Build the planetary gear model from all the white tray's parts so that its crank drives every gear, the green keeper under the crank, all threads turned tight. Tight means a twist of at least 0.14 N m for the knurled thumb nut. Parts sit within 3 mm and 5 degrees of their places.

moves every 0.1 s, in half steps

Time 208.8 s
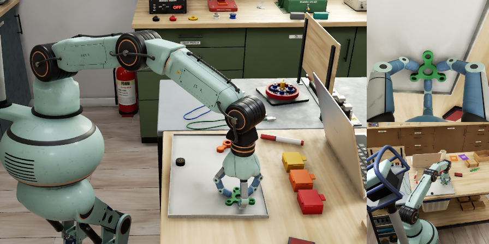C529 R537679485500600500589500455039t500472632i523514632m476514632e472596538

Rm504498500
Rt500504500i496498500m504498500
Rt500500499i498498499m502498499
Rt500503497i494496496m506496496
Rt500506495i490494493m510494493
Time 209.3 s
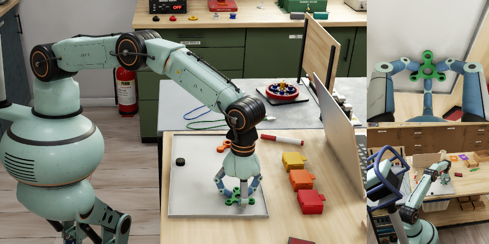C529 R537679485500600500589500455035t500474633i522513633m478513633e472595538

Rt500507496m510494494
Ri490495495
Ri491495496
hold
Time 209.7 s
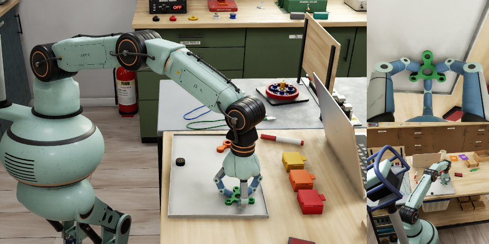C529 R537679485500600500589500455033t500475631i521512631m479512631e472595538

hold
R500482500
R500462500500498500500
R497436501498484499500
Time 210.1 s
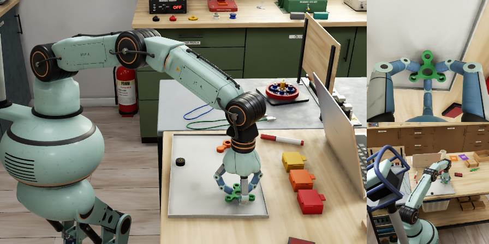C529 R537675485500600500590500456033t500475631i521512631m479512631e472594538

R490422506500466500500
R468426524500454500500
R449446539500448500500
R442470545501446503500
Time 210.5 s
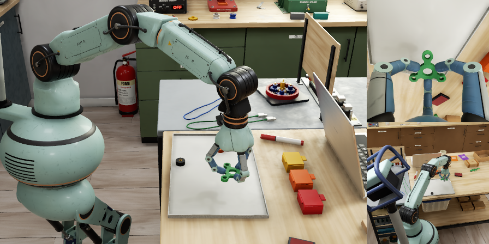C529 R531661489501600500599499486033t500475631i521512631m479512631e466576544

R448490541501446503500
R462500530501450503500
R471500522502458501500
R486500511500476500500
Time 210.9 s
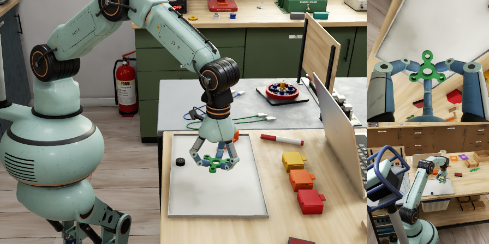C529 R522659496500600500597500523033t500475631i521512631m479512631e461565550

hold
hold
hold
B501500500
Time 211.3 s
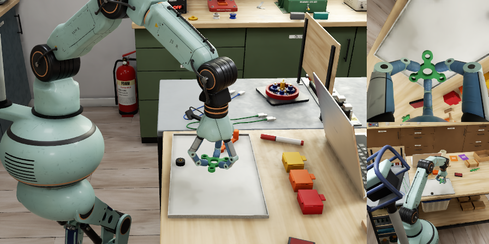C529 R522659497500600500597500526033t500475631i521512631m479512631e461564551

B505502500
B512505500
B521508500
B531511500
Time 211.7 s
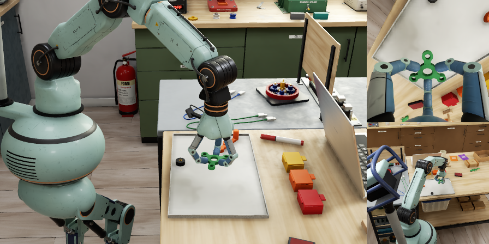C529 R522659501500600500597500526033t500475631i521512631m479512631e461564556

B539514500
B545517500
B551520501
B556521501
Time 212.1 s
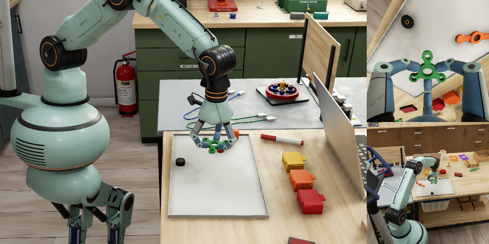C529 R523659522500600500597500526033t500475631i521512631m479512631e463564576

B560522500
B563523500
B565524500
B565525500
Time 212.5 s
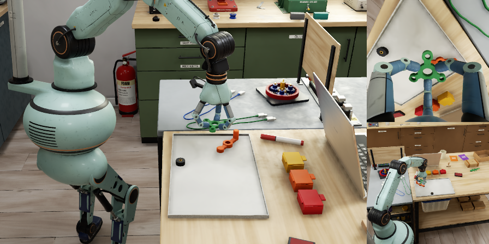C529 R526659551500600500597500526033t500475631i521512631m479512631e465564605

B563524500
B561523501
R500500500 B556521501
B552519500
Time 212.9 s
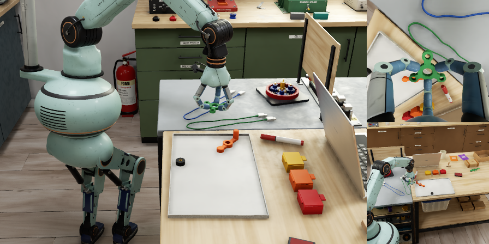C529 R527659580500600500597500526033t500475631i521512631m479512631e467564634

B547517500
B540515500
B532513500
B524509500
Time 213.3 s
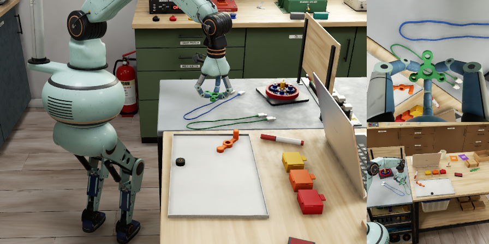C529 R529659600500600499597500526033t500475631i521512631m479512631e468564653

B516506500
hold
B508500500
B519498501
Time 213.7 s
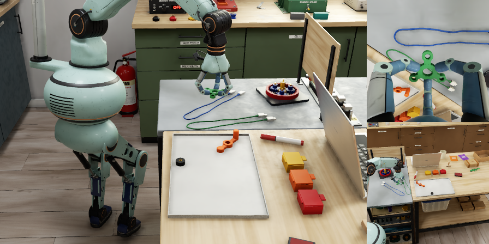C529 R529659604500600500597500526033t500475631i521512631m479512631e469564658

B534497501
B547497500
B555497500
B558496500
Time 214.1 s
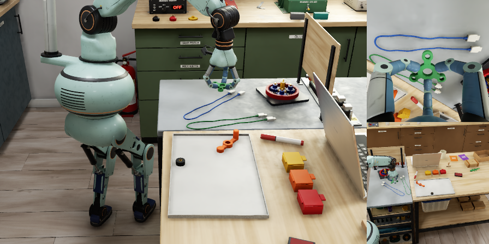C529 R537659618500600500596500526033t500475631i521512631m479512631e477564675

B557496501
B553496501
B544497500
B531498500
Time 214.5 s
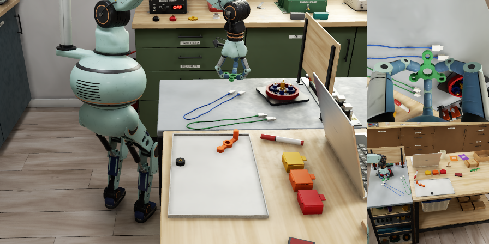C529 R549659640500600499596500526033t500475631i521512631m479512631e488564695

Ri491494495m509495496 B517499500
B506498500
B504493500
B509486500
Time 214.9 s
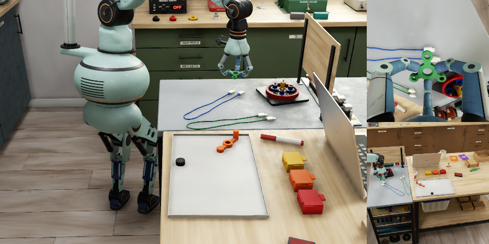C529 R552659645500600500596500526033t500475631i521512631m479512632e492564699

B517478500
B522473500
B525469500
B526468500
